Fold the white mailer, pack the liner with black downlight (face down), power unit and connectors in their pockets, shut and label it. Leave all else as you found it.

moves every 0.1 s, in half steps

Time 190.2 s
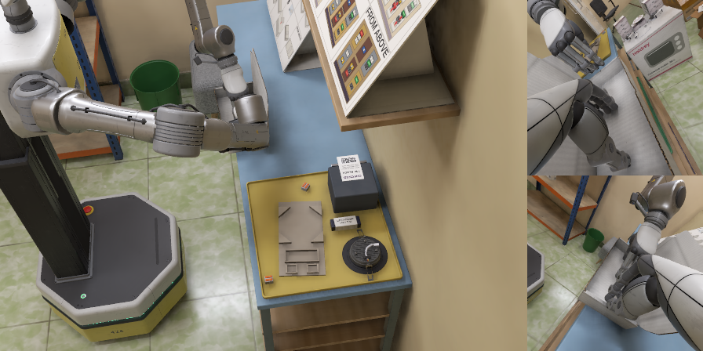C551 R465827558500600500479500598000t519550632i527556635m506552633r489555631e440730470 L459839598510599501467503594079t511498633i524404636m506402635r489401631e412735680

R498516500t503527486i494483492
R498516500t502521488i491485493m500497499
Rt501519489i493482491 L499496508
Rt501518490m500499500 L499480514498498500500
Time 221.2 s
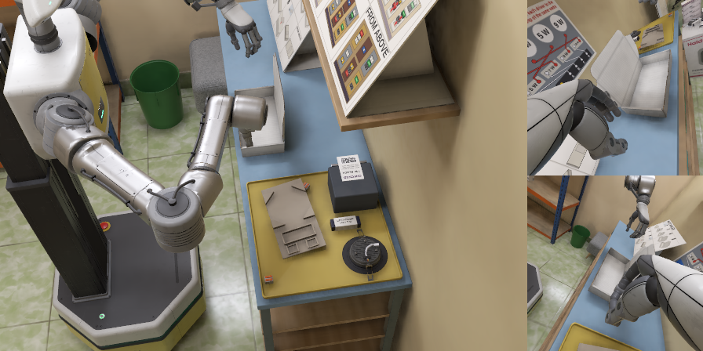C551 R472797527500600501497499600000t518543622i520555623m507548568r489547560e442740421 L464809637506600494426509567040t514477634i525421636m506421636r489421632e383705687

R480498588
R488498589502498500500
R500498590
R510498589
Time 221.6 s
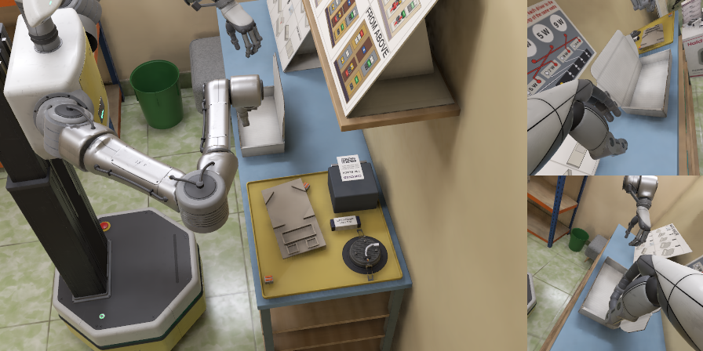C551 R470797548499600501496499600000t518543622i520555623m507548568r489547560e453744435 L464809637506600494426509567040t514477634i525421636m506421636r489421632e383705687

R518500589504500498500e547514578
R524502586
R525512580502498498500
R523530572
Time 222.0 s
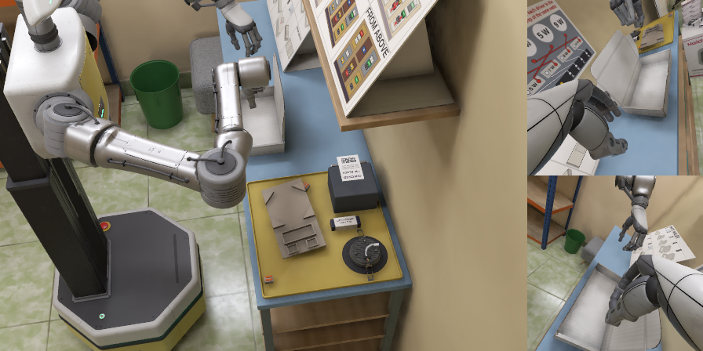C551 R474799566499600502495498600000t518543622i520555623m507548568r489547560e462747452 L464809637506600494426509567040t514477634i525421636m506421636r489421632e383705688

R515556551
R507576528
R499584510
R498582504
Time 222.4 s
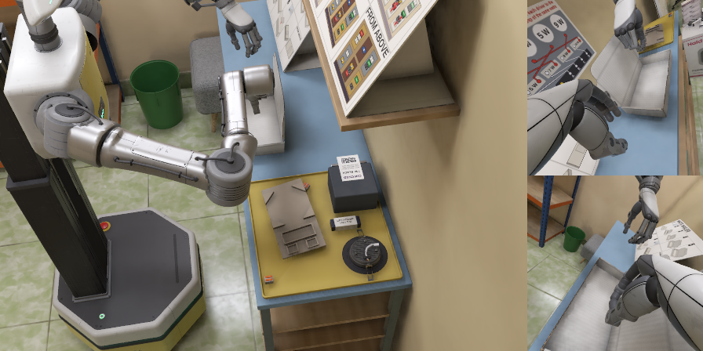C551 R475814573500600502495498600000t518543622i520555623m507548568r489547560e464757460 L464809637506600494426509567040t514477634i525421636m506421636r489421632e383705688

R498572500
R498556500502500500500
R498530500
R498510498
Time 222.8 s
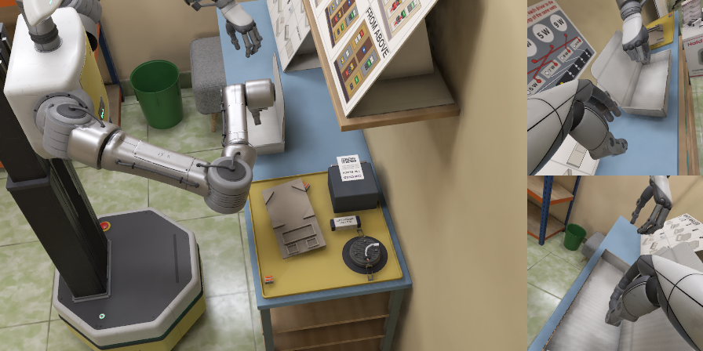C551 R475824574499600503495497600000t518543622i520555623m507548568r489547560e462765461 L464809637506600494426509567040t514477634i525421636m506421636r489421632e383705688

hold
hold
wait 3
R498496496
hold
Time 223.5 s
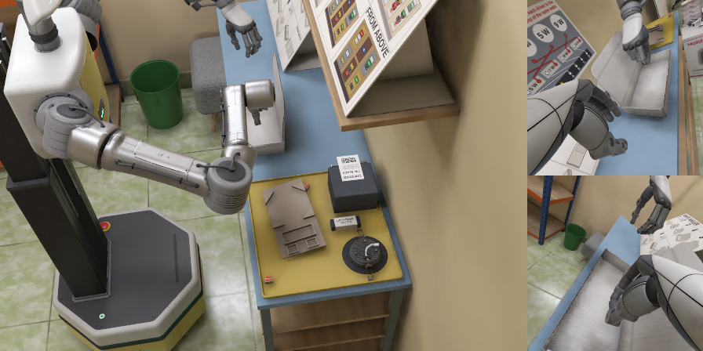C551 R475824573500600503495497600000t518543622i520555623m507548568r489547560e462765461 L464809637506600494426509567040t514477634i525421636m506421636r489421632e383705688

hold
hold
R506498461500498498500t501510496i502490494m500500501r500500501e493488472
R517498424500496496500t501514494i502487492m500500502r500499502e485476441
R522498394500494496500t501510497i502491495m500499504r500499504e475470422
